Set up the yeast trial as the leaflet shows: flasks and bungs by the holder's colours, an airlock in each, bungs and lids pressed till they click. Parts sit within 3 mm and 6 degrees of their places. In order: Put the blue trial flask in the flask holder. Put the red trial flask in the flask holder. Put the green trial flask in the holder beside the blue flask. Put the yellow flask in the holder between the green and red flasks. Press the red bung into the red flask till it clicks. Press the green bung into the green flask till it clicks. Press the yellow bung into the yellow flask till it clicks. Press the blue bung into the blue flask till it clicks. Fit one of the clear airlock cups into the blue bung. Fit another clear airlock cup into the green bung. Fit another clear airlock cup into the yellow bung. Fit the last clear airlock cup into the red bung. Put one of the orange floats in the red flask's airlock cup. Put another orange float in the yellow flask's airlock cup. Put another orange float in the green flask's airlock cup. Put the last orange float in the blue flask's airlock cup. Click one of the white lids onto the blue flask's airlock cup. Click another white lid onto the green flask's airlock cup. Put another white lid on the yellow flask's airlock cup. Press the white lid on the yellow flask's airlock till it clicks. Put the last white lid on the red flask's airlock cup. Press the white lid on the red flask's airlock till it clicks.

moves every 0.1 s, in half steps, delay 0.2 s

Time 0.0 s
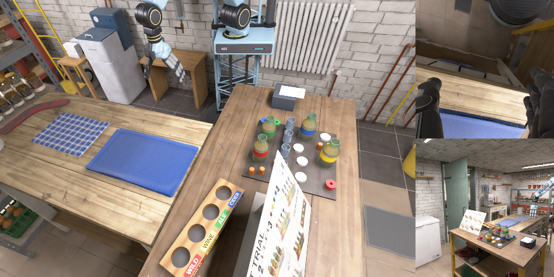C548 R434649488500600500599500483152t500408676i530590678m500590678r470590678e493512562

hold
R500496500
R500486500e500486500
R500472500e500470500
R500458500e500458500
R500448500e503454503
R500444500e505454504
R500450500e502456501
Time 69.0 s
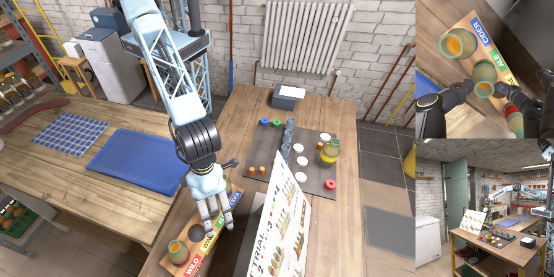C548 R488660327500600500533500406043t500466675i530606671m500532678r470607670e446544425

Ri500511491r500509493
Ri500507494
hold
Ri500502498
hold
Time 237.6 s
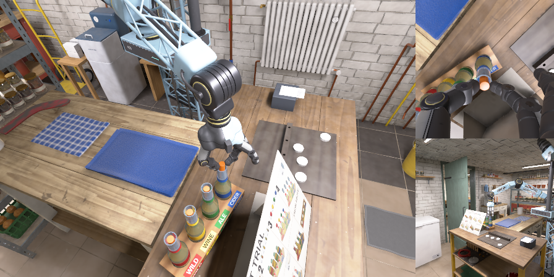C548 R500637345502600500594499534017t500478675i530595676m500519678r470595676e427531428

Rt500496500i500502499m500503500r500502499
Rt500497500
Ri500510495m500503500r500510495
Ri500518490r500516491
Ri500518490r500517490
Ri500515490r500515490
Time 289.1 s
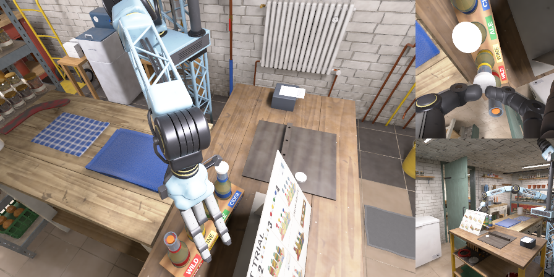C548 R476640310490599493558500419004t500484657i530621660m500511659r470625657e441552421

R499510502i500503497e493506496
R499518502
R497522500
R500522500
R500522500m500499501
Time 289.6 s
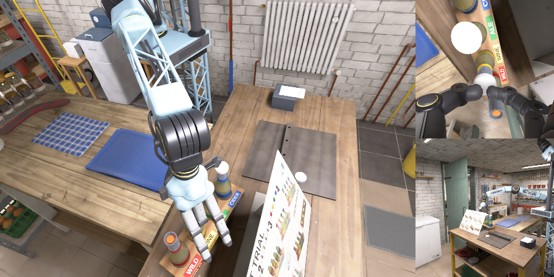C548 R476642310490599493558500419004t500485657i530625657m500513659r470625657e440553420

Rt500502500i500496503m500496499r500498502
Rt500504499i500493506m500492497r500494505
Rt500506498i500493506m500488495r500491508
R500512500i500492506m500492497r500492507
R501500498t500503501i500492506m500496499r500492506
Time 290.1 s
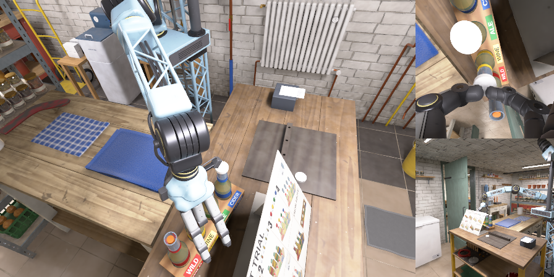C548 R476643310490599493558500419000t500488654i530620660m500508656r470621660e440553420

R503486500t500501502i500492506m500499501r500492506
R502476501t500500502i500492505m500500501r500494505
R500472503t500496502i500512490m500505503r500515487
R499482502t500497502m500505502r500516487
R500494500i500513490
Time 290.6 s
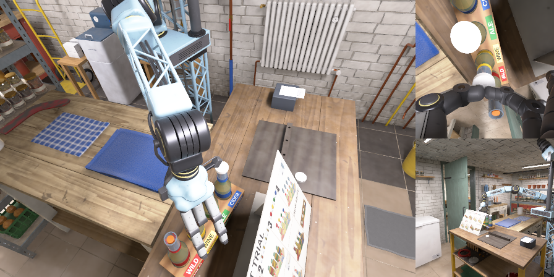C548 R476640310490599493558500419000t500488656i530609669m500508658r470609670e441552421

Ri500506496
hold
hold
R499498502
hold
R499506502
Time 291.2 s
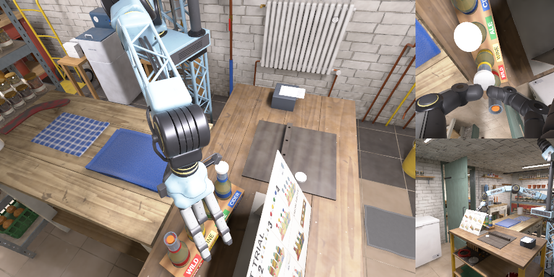C548 R476639310490599493558500419004t500485658i530625657m500513660r470625657e441551421

R499512502
hold
R500502500
hold
hold
hold
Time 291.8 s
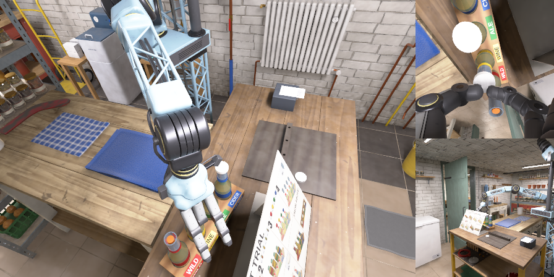C548 R476640310490599493558500419004t500485658i530625657m500513660r470625657e441552421

R499508502
R497516503
R499520502
R499518502
R499524502t500499501
R498528499
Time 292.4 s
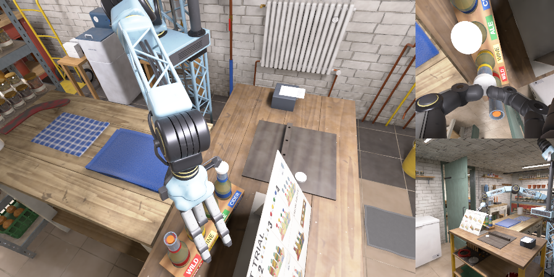C548 R476642310490599493558500419004t500486657i530625657m500513659r470625657e441552420

R498528499m500500502
Rt500498503
Rt500497504m500502504
R499526502t500497505m500503505
R499524502t500496505
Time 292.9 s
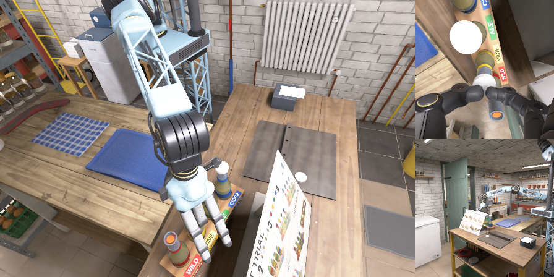C548 R476643310491599493558499419001t500486655i530625657m500511657r470625657e440553420

R499512502t500496506m500504506
R499498502
R499486502t500495506
R500476503m500505504
R500480503t500497502m500502501
R500488500t500501498m500499498
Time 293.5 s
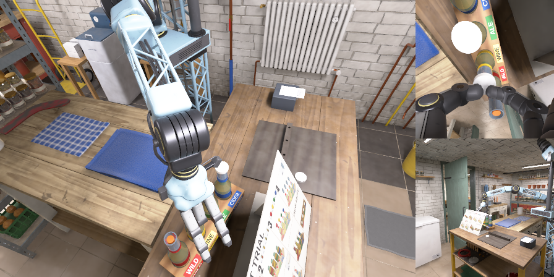C548 R476641310490599493558500419007t500484661i530625657m500514663r470625657e440551421

Rt500502497m500498497
Rt500502497
hold
R499494502t500501499
R499486502
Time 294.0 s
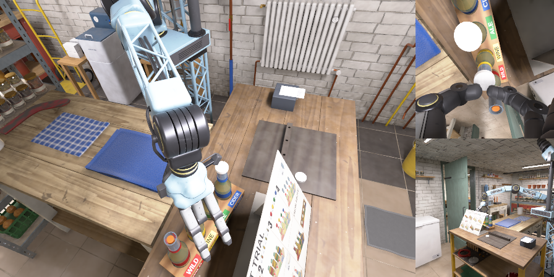C548 R476639310490599493558500419006t500484659i530625657m500513661r470625657e441551421

hold
R502506501
R502522501
R500520500
hold
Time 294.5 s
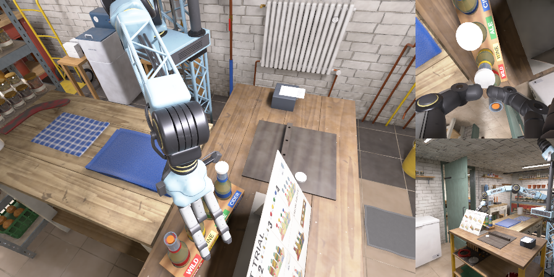C548 R476639310490599493558500419005t500485658i530625657m500513660r470625657e441551421

hold
hold
hold
hold
R500508503
R500518503
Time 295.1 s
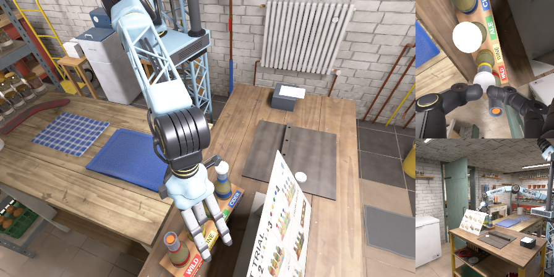C548 R476640310490599493558500419005t500485658i530625657m500513660r470625657e441552421

R499524502
R497524500
R497530500
R499534502
R500534500m500502503
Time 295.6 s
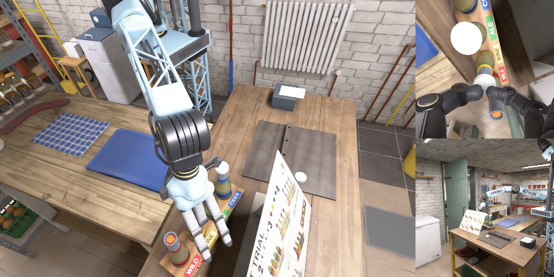C548 R476643310491599493558500419002t500486656i530625657m500512658r470625657e441553420

Rt500497504
Rm500503505
Rt500496506m500504506
Rm500505506
R499522502t500495507m500506507
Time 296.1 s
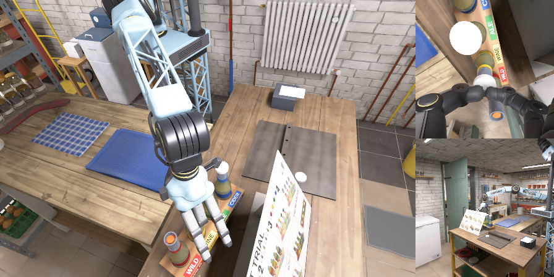C548 R476643310491599493558499419000t500487655i530625657m500510657r470625657e441553420

R499512502
R500500500t500494507m500507507
R499490502t500493507m500508507
R499484502
R499482502t500495503
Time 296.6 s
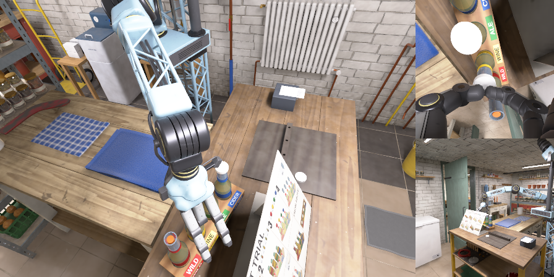C548 R476642310491599493558500419003t500486659i530625657m500512661r470625657e441552421

R500486500t500499499m500501499
R500492500t500503496m500497496
Rm500496496
Rt500503497m500496497
R500496503t500500498m500500498
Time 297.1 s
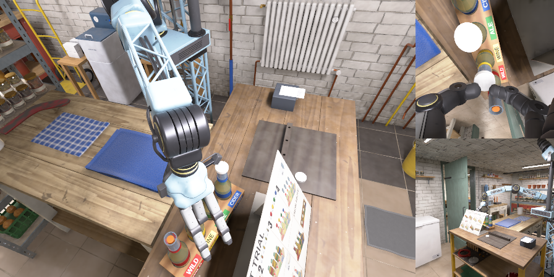C548 R476639310490599493558500419010t500482660i530625657m500516662r470625657e441551421

R505484510500496500500t500496499m500504499
R514468520499490502500t500492499m500508499
R530452542499480502500t500489500m500511500
R547444562499470502500t500487501m500512500
R558440574499464502500t500487500m500512500
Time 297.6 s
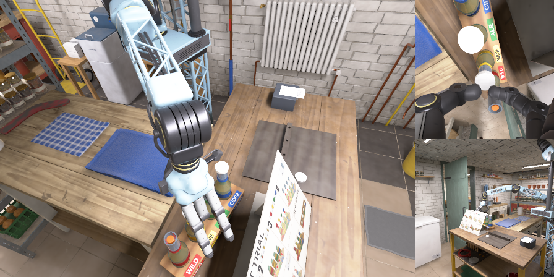C548 R478635312490599492562500421016t500479658i530625657m500519660r470625657e441543424

R565442580497462503500t500488502m500512502
R570450581497462503500t500491502
R575458581499462502500m500505502e500436543
R581468578500462500500
R583480575499462502500
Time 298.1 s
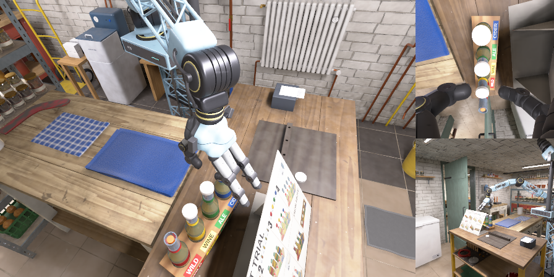C548 R495621332491599486584500446048t500464659i530625657m500535662r470625657e441520437

R590496570497462500500
R596512567497462500500
R593530554497462500500
R596546545497462500500
R593560536497462500500
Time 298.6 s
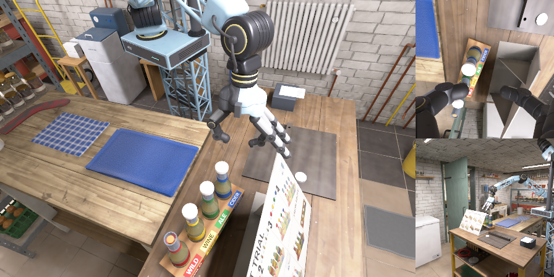C548 R518619350496598481597500478051t500462660i530625657m500536662r470625657e447514443

R589568529497462500500
R584574522497462497500
R583578517497462497500
R582582512497462497500
R579584510497462497500
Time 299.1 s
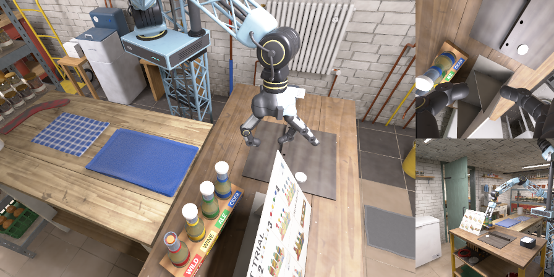C548 R541636358502598479599500512051t500462660i530625657m500536662r470625657e458525439

R574586509494462498500
R574586506494462498500
R573590505495460496500e531582474
R568592503495462496500e525588474
R557594502497464495500e521584479
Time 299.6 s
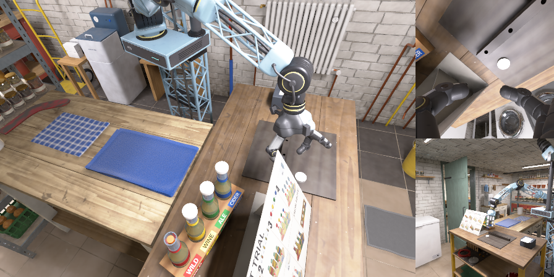C548 R562658360510597478589501545051t500462660i530625657m500536662r470625657e468544432

R547588504497466495500e520578483
R530570502495474496500e512558486
R513550500497484497500
R501522498
R496508502
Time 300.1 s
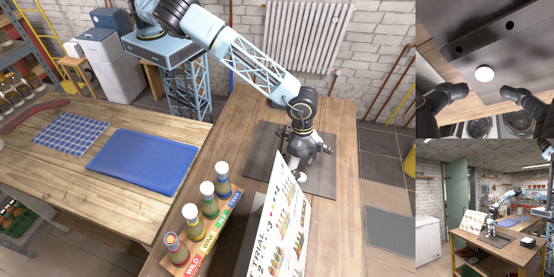C548 R575680361518596480573500569051t500462660i530625657m500536662r470625657e473562428

hold
hold
hold
hold
R500516497
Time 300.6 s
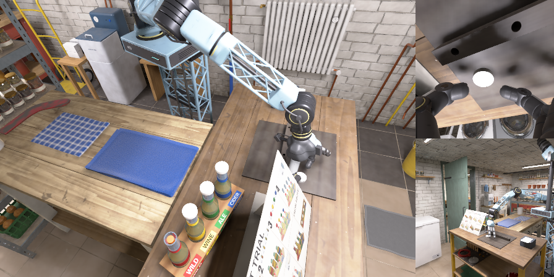C548 R574682361519596480572500570051t500462660i530625657m500536662r470625657e473563428

R500528497
R500536497
R500530497
R498518499
hold
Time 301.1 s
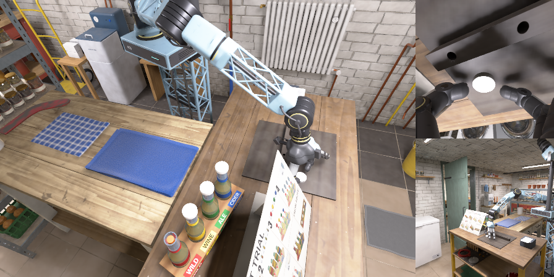C548 R575688360519596481572500570051t500462660i530625657m500536662r470625657e474567428

R499504502t500504498m500497498
Rt500508498m500493498
Rt500511498m500490498
Rt500500499m500499499
Rt500504499i500496504m500494499r500495504
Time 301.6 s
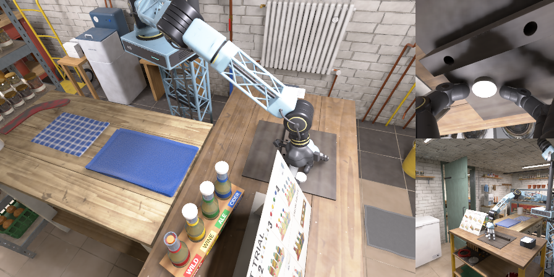C548 R574689360519596481572499570042t500466658i530626656m500532660r470625657e474568427

Rt500502499i500493506r500493506
Rm500495499r500493506
Ri500492506r500492506
Rt500503499i500493506r500492506
R498502499i500493506r500493505
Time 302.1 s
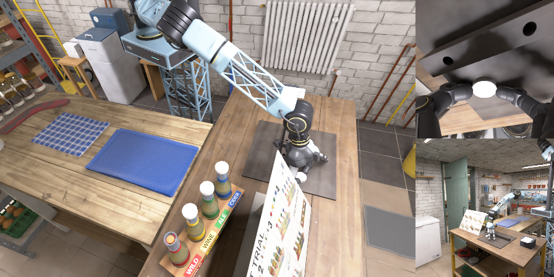C548 R575689361520596481572499570036t500469658i530624658m500528660r470618662e474568427

Ri500492506r500493505
R498492499
R497476500
R490450499i500492506m500496498
R482422500497502500500i500493505
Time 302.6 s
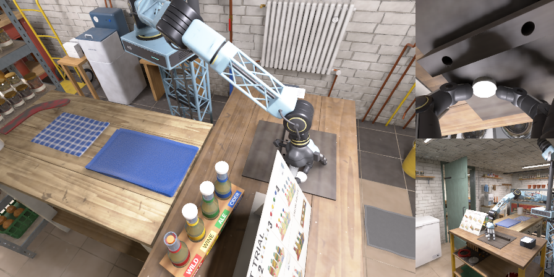C548 R575688361520596481572499570036t500469658i530619661m500528660r470608670e473567427

R469404499499508502500i500493505
R455398500500518500500i500493504m500496499
R445398500500524500500i500494504
R439400500502524501500
R438406499502524501500e457426519
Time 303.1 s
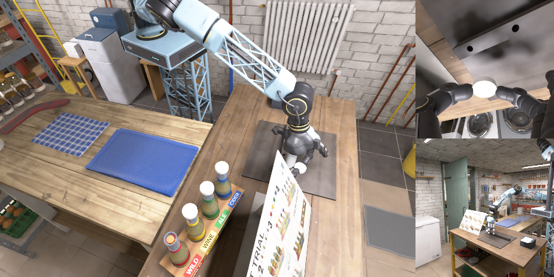C548 R567667360518596478577500563036t500469658i530608669m500528660r470607670e465546430

R434410493502526501500
R431414494502526501500
R427412493502526501500
R424416493502526501500
R421420487502526501500
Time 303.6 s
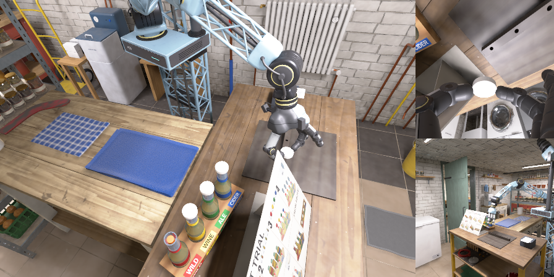C548 R551644359513596475589500545036t500469658i530606671m500528660r470607670e454526437

R419424483502524501500
R416428481502524501500
R413436475502526501500
R410444470502526501500
R408454460502526501500
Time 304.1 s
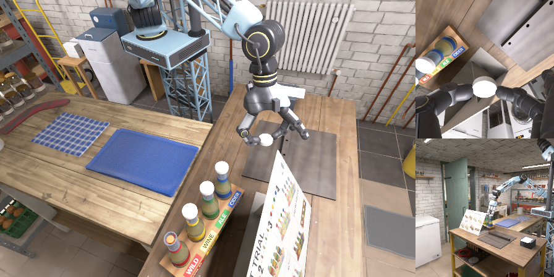C548 R530624355507596473597499523036t500469658i530606671m500528660r470607670e443511444

R406466453502524501500
R406482443502524501500e467504490
R413498435500526500500e472516481
R417510428500526500500
R423520423499524502500
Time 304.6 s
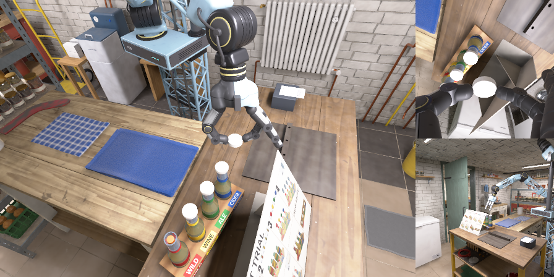C548 R506615343501596473600499501036t500469658i530606671m500528660r470607670e434510443

R429530420499524502500
R435536420499526502500
R437536417499526502500
R440536416499524502500
R440538416497520500500
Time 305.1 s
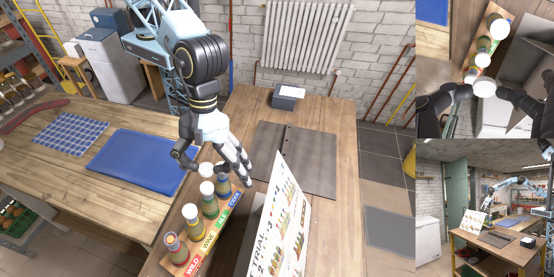C548 R487622322494596474598500478036t500469658i530606671m500528660r470607670e433523433

R438538415497516500500
R440532416
R443528419
R453524435497500500500
R467522458
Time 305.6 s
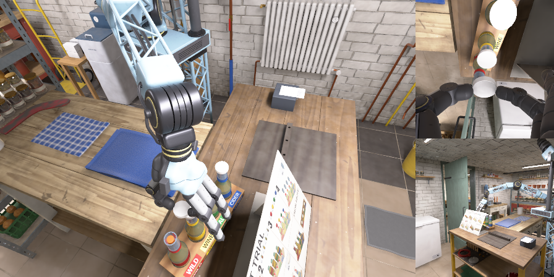C548 R471631300491596475594500465036t500469658i530606671m500528660r470607670e434546422

R483514480
R492504493499500502500
R497498497
hold
hold
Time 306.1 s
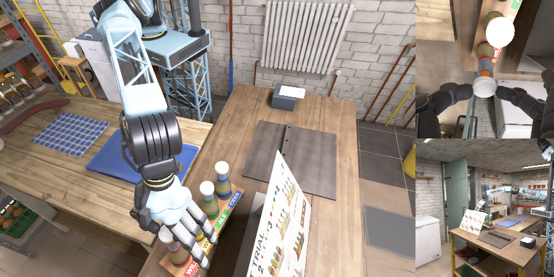C548 R465635292490596475593500464036t500469658i530606671m500528660r470607670e435555419

hold
R500510503
R502522501500500497500
R502528501
R500524503
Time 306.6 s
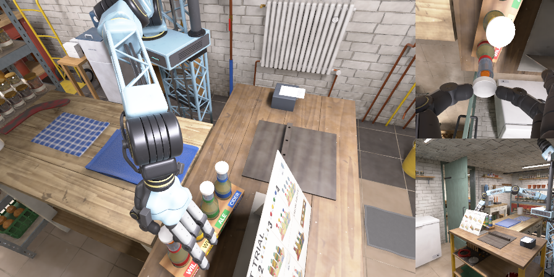C548 R465637292491596474593499464036t500469658i530606671m500528660r470607670e435555419

R500520503501500498500
R502516501
R500516500
R500514500
hold
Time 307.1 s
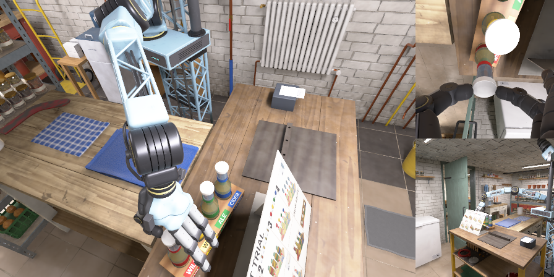C548 R465643292492597475593499464036t500469658i530606671m500528660r470607670e434558418

Ri500501500m500497499r500500499
Rt500502500i500502499r500501499
Ri500502498
Rm500498499
Rt500501500i500501500m500499500r500499500
